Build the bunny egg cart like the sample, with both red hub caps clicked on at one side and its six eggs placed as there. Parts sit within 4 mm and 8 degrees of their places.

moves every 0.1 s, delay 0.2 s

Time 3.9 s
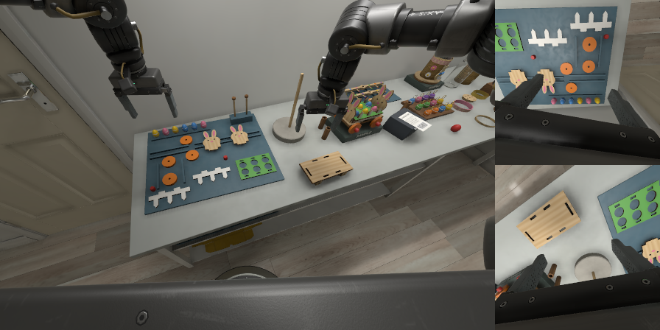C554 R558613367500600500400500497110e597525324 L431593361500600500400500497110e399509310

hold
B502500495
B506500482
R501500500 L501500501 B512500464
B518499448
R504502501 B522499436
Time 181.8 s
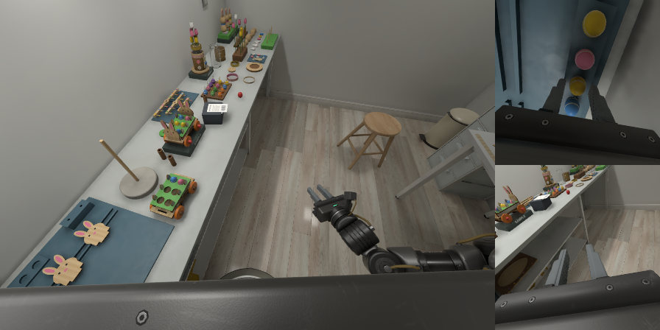C554 R562654334472534590595500530030e638608265 L304682243500600500404500530040e341560233

hold
hold
hold
L501490500
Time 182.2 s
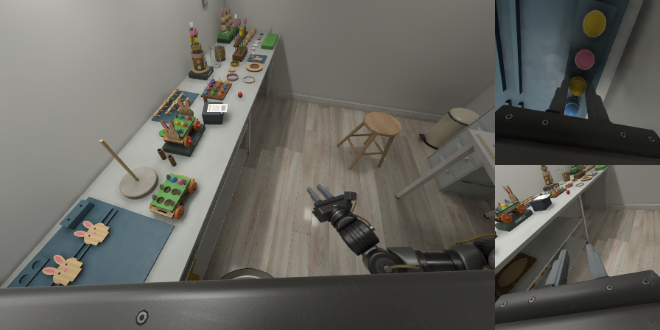C554 R562654334472534590595500530030e638608265 L304682242500600500404500530026e341560232

Re500500500 L502473502500501500500e500481477
L511461509500504500500e501473468
Re500500500 L526459520500509500500e503473471
L541469533500514500500
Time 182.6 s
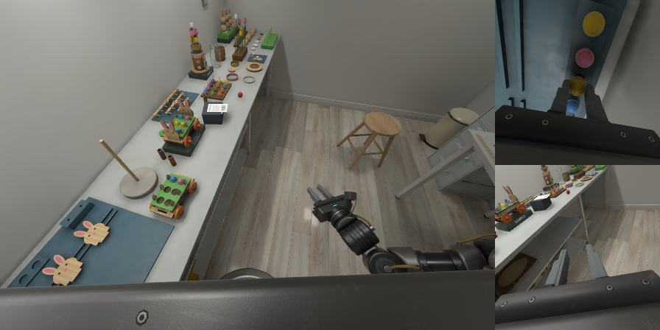C554 R562654334472534590595500530030e638608265 L305676243500600500405500530026e341554225

L550481540500517500500
L554491543500518499500
L555495544500518499500
L555495544500519499500
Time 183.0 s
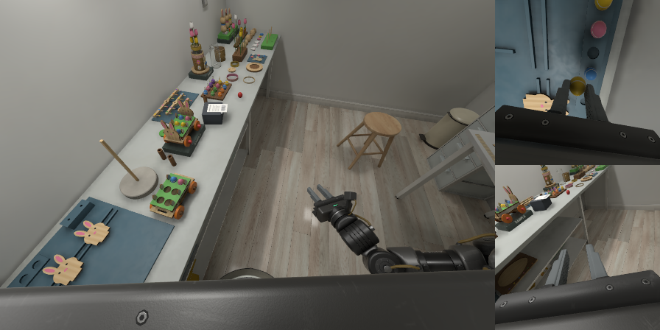C554 R562654334472534590595500530030e638608265 L320666255499600500412499547026e341549220

L556494544500519500500
L555494543500518500500
L556494543500518500500
L555494544500519499500
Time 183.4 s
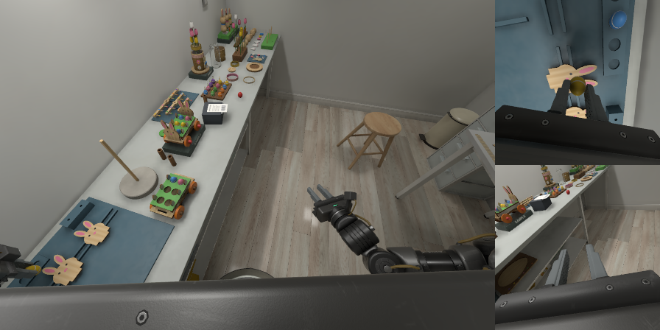C554 R562654334472534590595500530030e638608265 L341663272500600500426500568026e341553228

L555494543500519499500
L555494543500518500500
L555494543499518500500e508518556
L555493544499518500500e512513561
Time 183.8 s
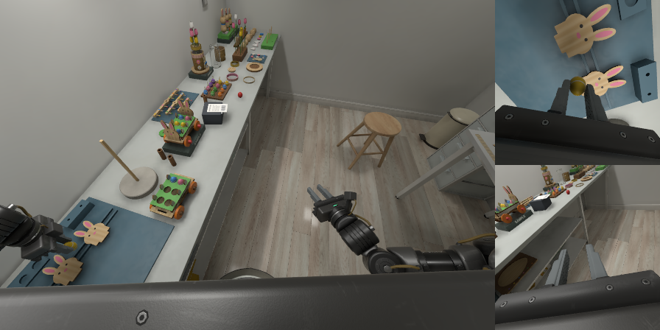C554 R562654334472534590595500530030e638608265 L362661289500600500445500584026e341560244

L555493544500519500500
L555494543500518500500
L556494543500518500500e527508564
L556494543500518500500e533497567
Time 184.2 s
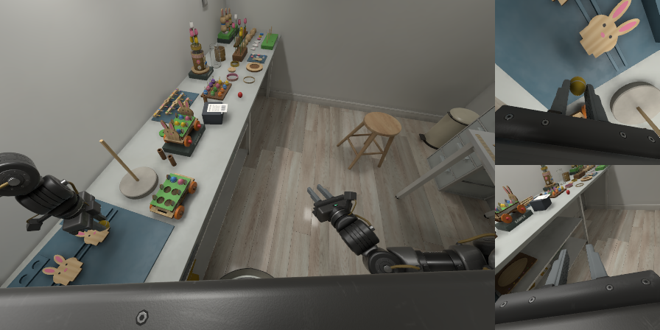C554 R562654334472534590595500530030e638608265 L383659305500600500467500595026e347565268

L555494543500518500500e537486566
L554494543500519500500e542487562
L554494543500519500500e545494555
L552499540500517500500e545500547
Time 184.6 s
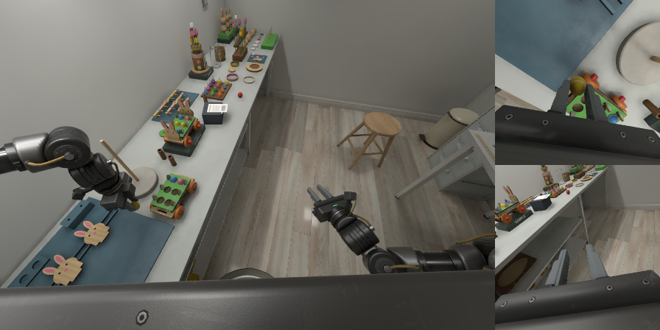C554 R562654334472534590595500530030e638608265 L405656322500600500491500600026e362563294

L547508537500515499500
L533519526501511500500
L517528514
L504526503501502500500
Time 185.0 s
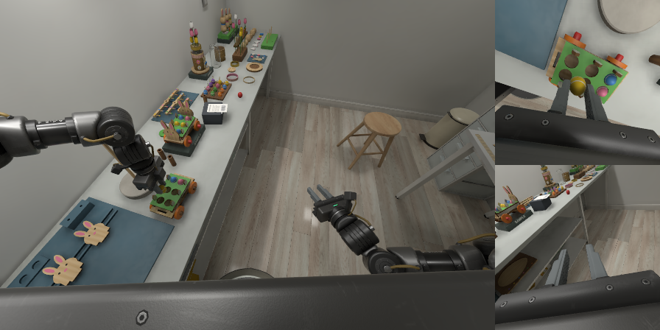C554 R561654334472534590595500530030e638608265 L424657337500600499514501599026e378564310

L498515499
L499504499
hold
L501500500
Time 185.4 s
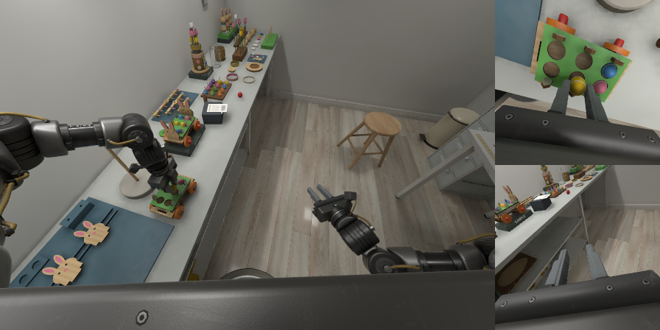C554 R562654334472534590595500530030e638608265 L426665339500600500517500599026e381569310

hold
hold
hold
hold
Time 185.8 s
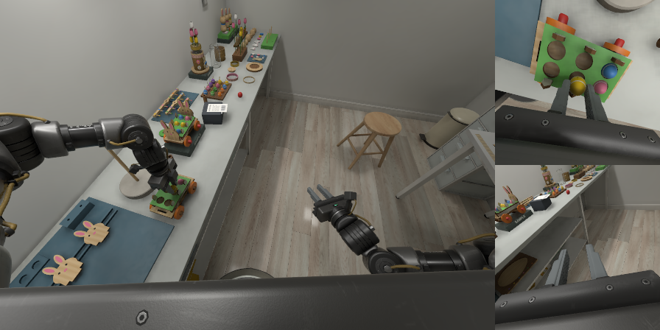C554 R562654334472534590595500530030e638608265 L426665339500600500517500599026e380569310

L500500499
hold
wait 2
L499507500
L498513499
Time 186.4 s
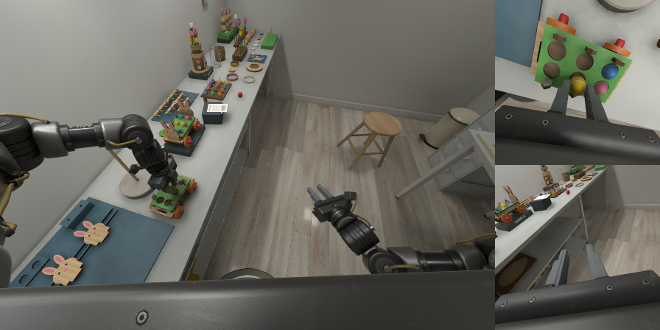C554 R562654334472534590595500530030e638608265 L426665339500600500517500599026e381569310

L498518499
L499515500
L500510500
hold
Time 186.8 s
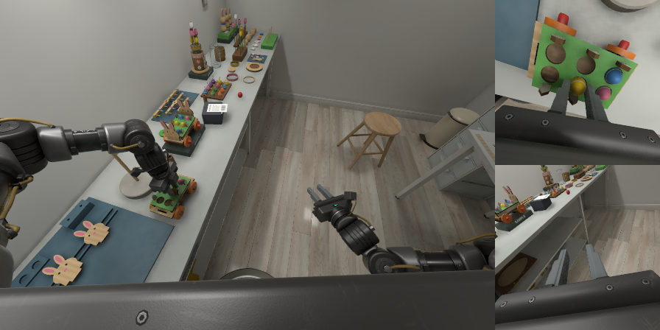C554 R562654334472534590595500530030e638608265 L426671339500600500517500599026e381573310

hold
hold
hold
L500500500500500500514
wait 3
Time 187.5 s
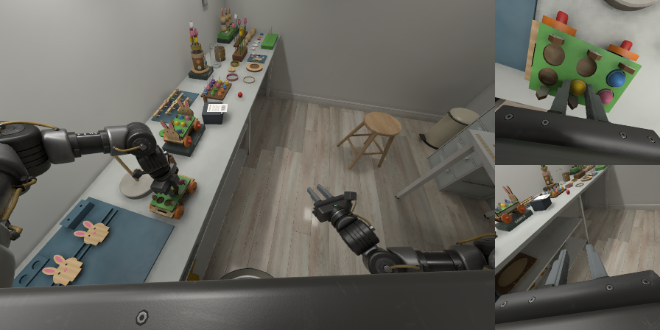C554 R562654334472534590595500530030e638608265 L426672339500600500517500599026e381573310

hold
hold
L499497500
L499483500
L496469497500499500500
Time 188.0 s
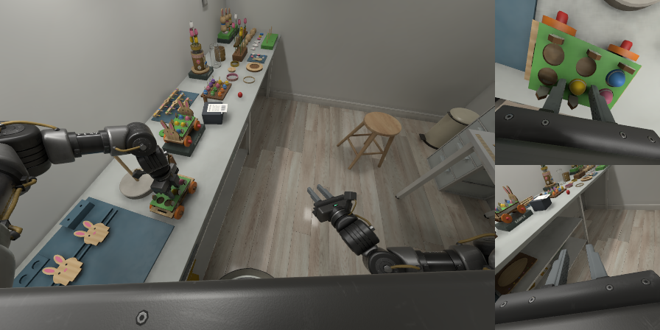C554 R562654334472534590595500530030e638608265 L426672339500600500517500599040e381573310

L483468484500494500500
L467478469500489500500e464484473
L455491458499486500500e456488462
L450497455500485500500e455493454
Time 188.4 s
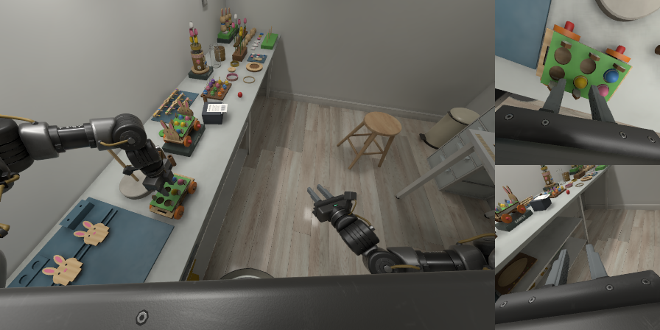C554 R561654334472534590595500530030e638608265 L419661333500600500510500600040e372567305

L449502453499484500500
L449502454500484500500
L451503454500484500500
L450504453500484500500
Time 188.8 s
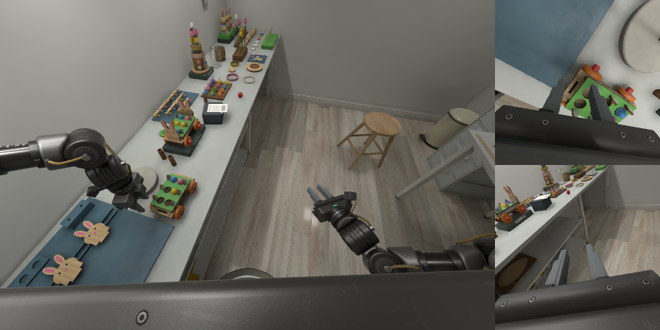C554 R562654334472534590595500530030e638608265 L401661316500600500489500599040e356565286

L450504453499483500500
L449504454499484500500
L449504454500484500500
L450504454500484500500
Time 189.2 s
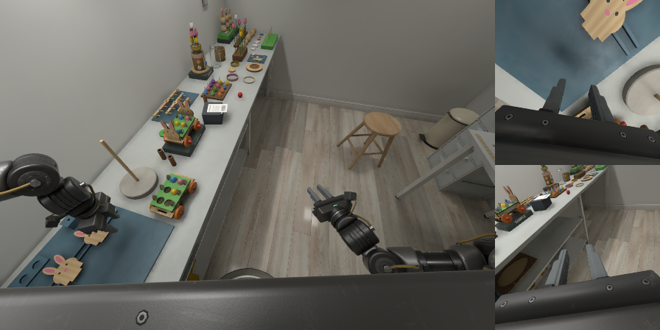C554 R562654334472534590595500530030e638608265 L381663298500600500468500595040e345563261

L449504454500484500500
L450504454500484500500
L450504453500484500500
L450504453500483500500e502486450
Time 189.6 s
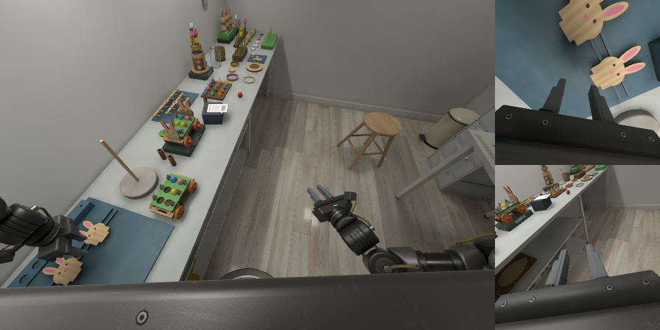C554 R562654334472534590595500530030e638608265 L362664281500600500449500586040e341558237

Re501501500 L449504454500484500500e504489454
L450504455500484500500
L450503454500484501500
L450504453500484501500
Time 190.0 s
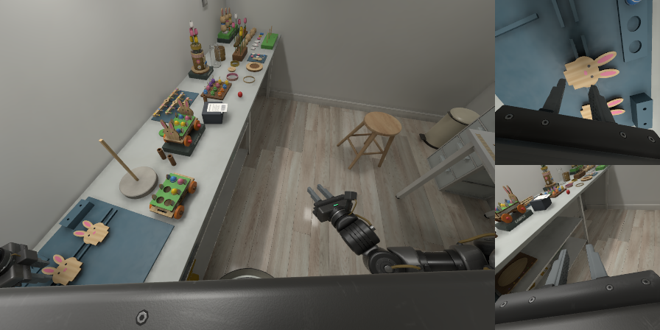C554 R562654334472534590595500530030e638608265 L342665263501600500431500572040e342552219

L450504454500484500500e505496477
L450504454500484500500
L449504454500484500500
L449504454500484501500
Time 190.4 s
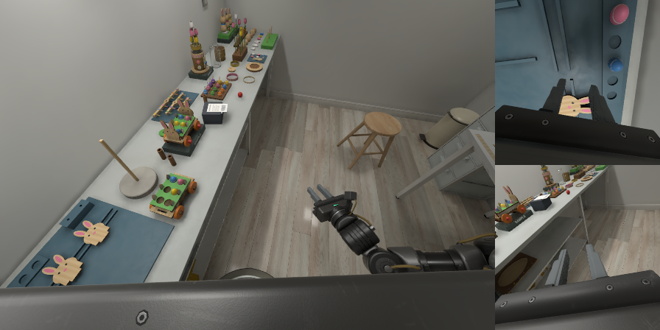C554 R562654334472534590595500530030e638608265 L323667245501600500417501556040e344550210

L450504455500484501500
L453505456500484501500
L463509466500488500500
L474512477500492500500
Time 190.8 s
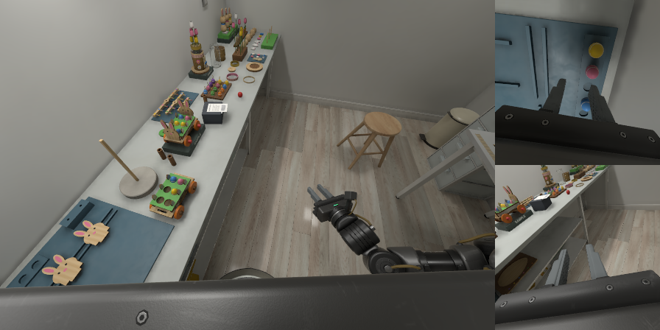C554 R562654334472534590595500530030e638608265 L304669227500600500407500537040e344552210

L487509490
L495504496
hold
hold
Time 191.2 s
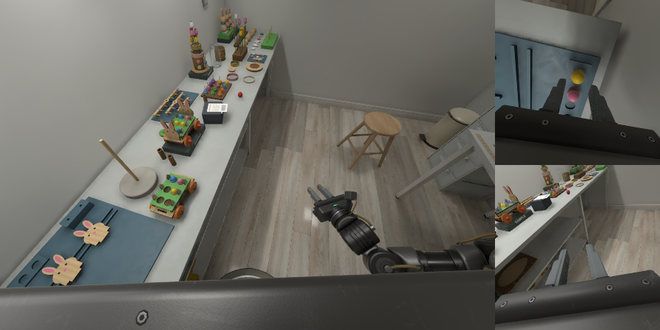C554 R562654334472534590595500530030e639608265 L297672221501600500405501530040e343556214

hold
hold
L491499501499500503500e497494514
L490501502e494493527
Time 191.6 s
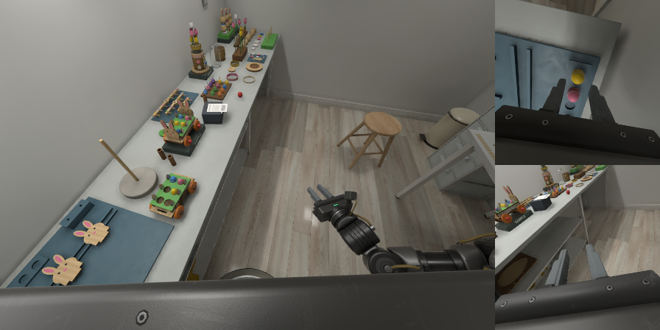C554 R562654334472534590595500530030e638608265 L297672221500600500405500530040e343556214

L500508501500500500500e494498535
L509514500e496507527
L508514498500500498500e498510519
L503511499
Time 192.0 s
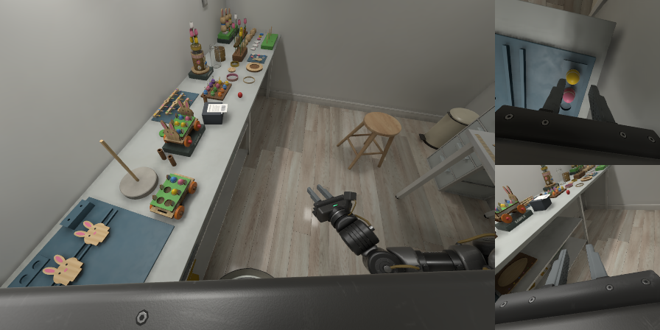C554 R562655334472534590595500530030e638608265 L296676221499600499405500530040e341557225

L500510500
L499513500
L500516501
L501512500
